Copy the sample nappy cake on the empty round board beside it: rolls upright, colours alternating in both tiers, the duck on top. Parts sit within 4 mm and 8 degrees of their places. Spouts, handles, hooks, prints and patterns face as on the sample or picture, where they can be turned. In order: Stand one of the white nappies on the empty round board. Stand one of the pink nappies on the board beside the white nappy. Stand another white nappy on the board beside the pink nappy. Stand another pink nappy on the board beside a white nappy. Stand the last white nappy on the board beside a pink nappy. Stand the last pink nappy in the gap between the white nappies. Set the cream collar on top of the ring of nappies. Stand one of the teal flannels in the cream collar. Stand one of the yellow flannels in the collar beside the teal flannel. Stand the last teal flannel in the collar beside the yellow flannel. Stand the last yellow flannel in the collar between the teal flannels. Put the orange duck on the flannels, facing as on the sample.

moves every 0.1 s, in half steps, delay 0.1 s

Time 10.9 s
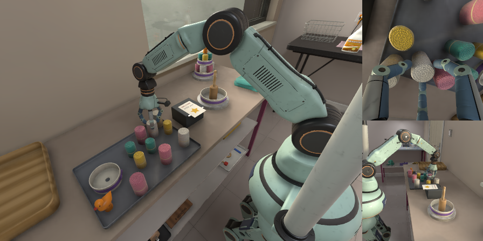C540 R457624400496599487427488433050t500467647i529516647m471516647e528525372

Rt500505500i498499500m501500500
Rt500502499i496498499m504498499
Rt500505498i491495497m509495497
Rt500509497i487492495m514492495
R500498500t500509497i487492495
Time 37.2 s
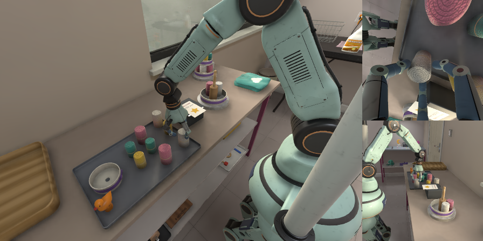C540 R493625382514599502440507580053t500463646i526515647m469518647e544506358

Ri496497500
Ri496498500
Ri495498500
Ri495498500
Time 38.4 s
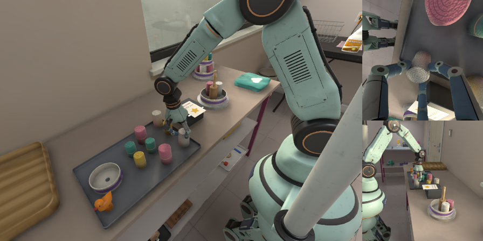C540 R493624382514599502440507580043t500465646i518510646m471516646e545505358

R504434512
R512420532500498500500
R520418552
R527432573498496499500
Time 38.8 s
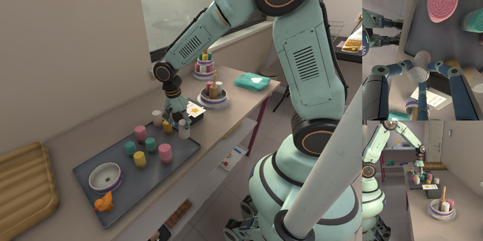C540 R495609387513599502439507579042t500466646i518510646m472515646e554500357

R530452587498494499500
R534468595501494498500
R536478600503494499500
R538488601502494501500
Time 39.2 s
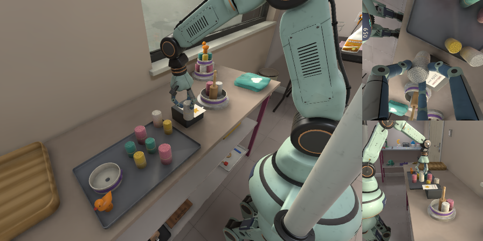C540 R502599406514599502436507576041t500466646i518510646m472515646e557500362

R538494601500494500500m510496497
R538496601501494498500
R538496601503494499500
R536496600502494501500
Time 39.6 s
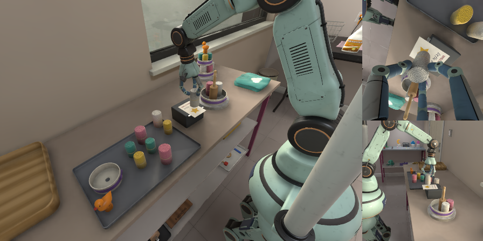C540 R510597428513599502433507573041t500467646i518510646m472515646e558503371

R536498600500494500500
R538498601501494498500
R538498601503492499500
R537496598502494501500
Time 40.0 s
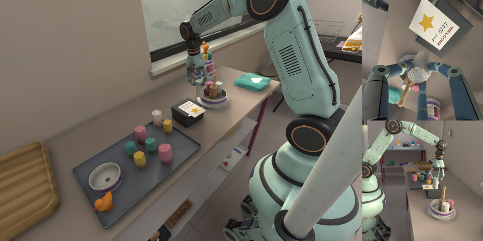C540 R519596451513599503429508570041t500467646i518510646m473515646e557510384

R538496596502494501500
R532498588503494499500m509497497
R527500573501496498500
R519498549
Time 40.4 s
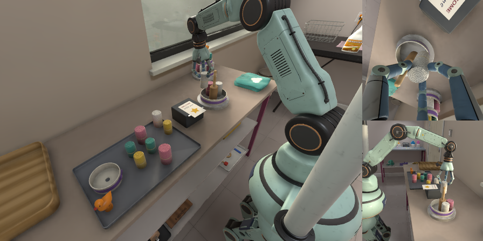C540 R526596471513599504426508567040t500467646i518510646m473516645e558519396

R511498527502498501500
R506498513
hold
hold
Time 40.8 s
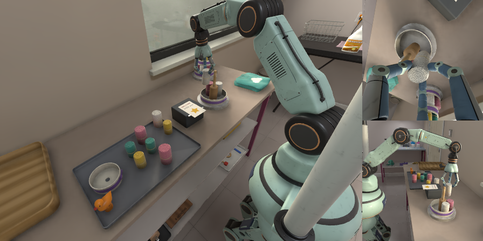C540 R528595477513599504425507566040t500467646i518510646m473516645e558522398

hold
R500506500
R500512500501500498500
R500514500499500497500
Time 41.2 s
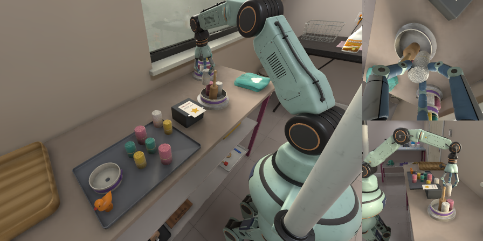C540 R528597477514599504425507566040t500467646i518510646m473516645e558522398

R498514499
R500516500
R500518500
R500522500
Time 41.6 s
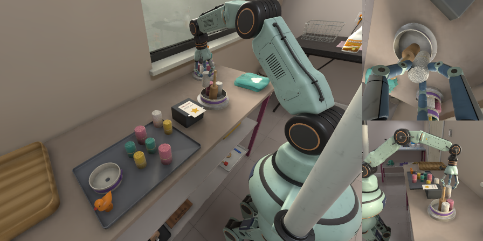C540 R528600477514599504425508566040t500467646i518510646m473516645e558523399

R500528500
R500536500
R500542500
R500544500
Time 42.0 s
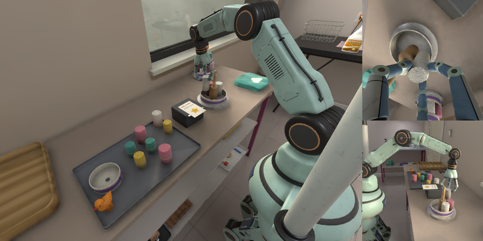C540 R528608477514599504425508566040t500467646i518510646m473516645e557525400

R501542498
R501538498
R500536500
R500532500
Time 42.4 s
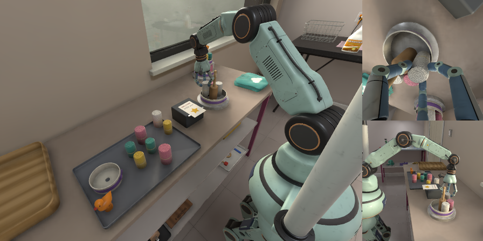C540 R528617477514599504425508566040t500467646i518510646m473516645e556527402

R500526500i489495495m508497498
R500516500
R500510500
R500506500
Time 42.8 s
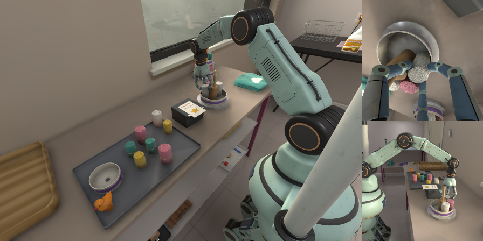C540 R528621477514599504425508566040t500467646i518510646m473516646e556529403

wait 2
R500500500t500503499i494497498m504498499
Rt500499500i500500501m501500500
R500498500t500498500i502501500m498501500
Rt500496500i503502500m497502500
R500496500t500491500i514508499m492505500
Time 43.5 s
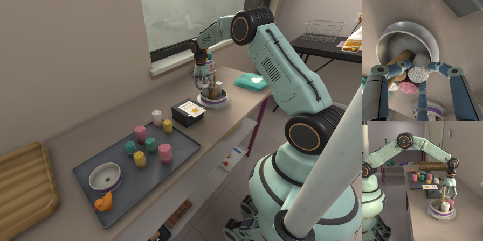C540 R528621477514599504425508566046t500464646i520511646m470517646e556529403

R500492500t500491500i517510500m492505500
R500482500t500496500i513508500m496502500
R499472497t500501501
R495456490m500500501
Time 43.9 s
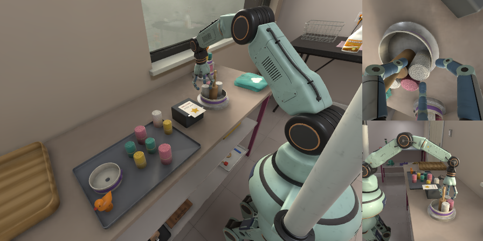C540 R528617476514599504425508566067t500457646i535520646m464521646e556527402

R488444474
R477458445501500503500
R466480418501500504500
R460494403500500506500
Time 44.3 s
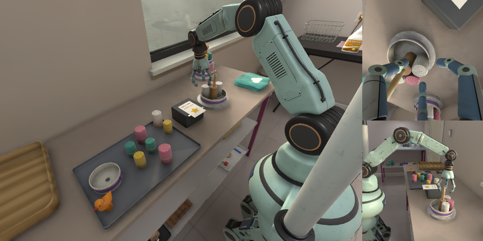C540 R524609465512599505425506566067t500459647i536521646m464521647e556518393

R458502402500500506500
R460504405500500506500
R460504405500500506500
R460506403501500504500
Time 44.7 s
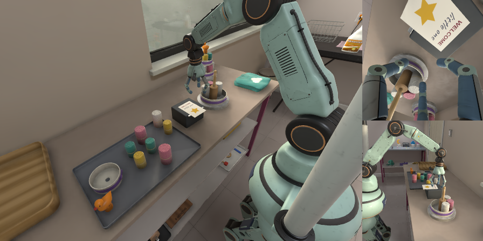C540 R515610444508600505425502566067t500459647i536521646m464521647e556508380

R460506403501502504500
R460504403500502506500
R460504403500500506500
R460506403500500506500
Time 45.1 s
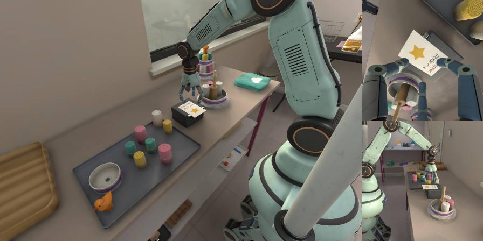C540 R506611422504600507425498567067t500459647i536521646m464521647e556503369

R460506405500500506500
R458506402500500506500
R460506405500500506500
R460506405500500506500
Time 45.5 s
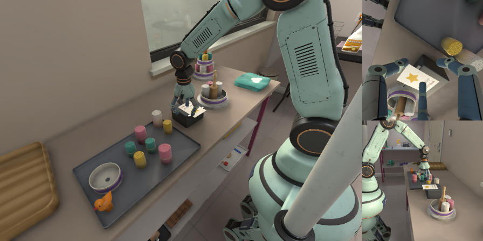C540 R497612401499600508426494567067t500459647i536521646m464521647e556499360

R460506403500500506500
R460506403500500506500
R460506403500500506500
R460506403500500506500
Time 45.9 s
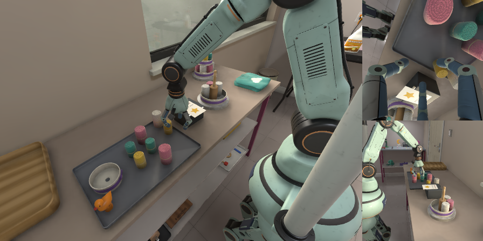C540 R488614379495600509426491567067t500459647i536521646m464521647e555498352

R460506405500500506500
R466506418500500506500
R472504430500500506500
R481502451
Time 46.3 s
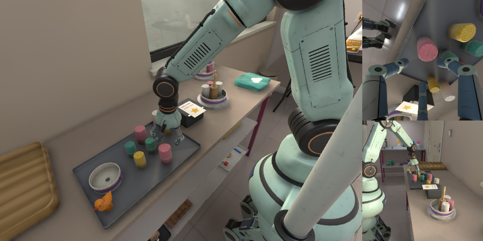C540 R480615361491599510427487567067t500459647i536521646m464521647e552499346

R489502471499500502500
R494502487
hold
hold
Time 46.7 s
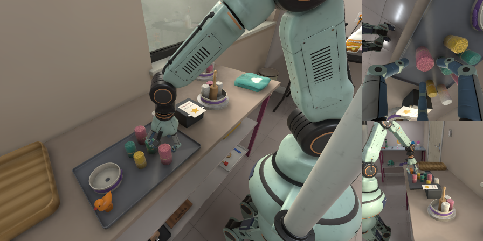C540 R479615357490599509427486567067t500459647i536521646m464521647e551499345

hold
R500514500
R500528500
R498538499
R498540499
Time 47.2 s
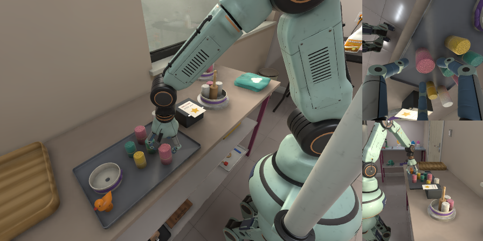C540 R479619357490599509427486567067t500459647i536521646m464521647e548500346

R500532500
R500520500
R500510500
hold
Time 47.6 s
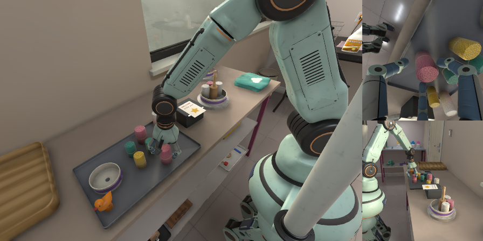C540 R479625357490599509427486567067t500459647i536521646m464521647e545502346

hold
hold
Rt500506500i496498501m505497500
hold
Rt500506500m505497500
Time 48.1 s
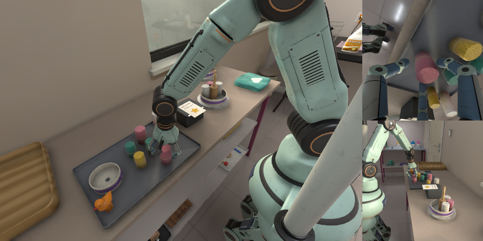C540 R479625357490599509427486567059t500463647i533519647m467519647e545502346

Rt500506500i495497500m505497500
Rt500506500i495497500m505497500
Rt500506500i499500500m501500500
Rt500506499
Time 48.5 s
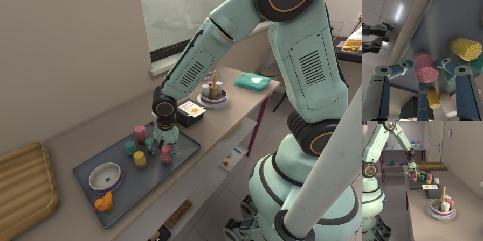C540 R478625357490599509427486567051t500470647i531517647m469517647e545502346

Rt500506499m500501499
Rt500505500
Rt500504500
Rt500504500
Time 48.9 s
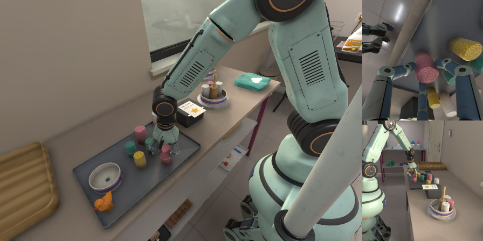C540 R478625357490599509427486567048t500477647i532519647m469518647e545502346

Rt500505500
Rt500501500i497498499m502499500
Rt500503498i491494497m508495498
Rt500507496i487491495m513492496
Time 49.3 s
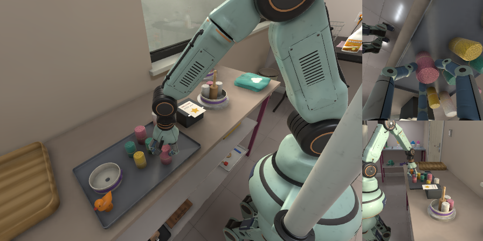C540 R478625357490599509427486567045t500479647i531518647m469518647e545502346

Rt500509496i486492496m514492496
R500494500m512494496
R500482500
R501464503i488494496
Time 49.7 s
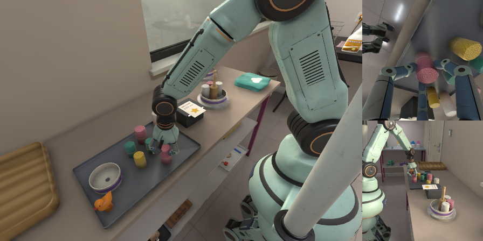C540 R478624357490599509427486567042t500479646i529517646m471516646e546502346

R504442506
R512424519
R527418537
R541424557i490493497
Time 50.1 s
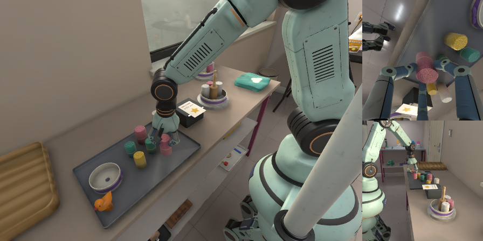C540 R482609361490599509427486567041t500480646i528517646m472516646e557496346

R551444571
R556462582
R560474587
R561484590
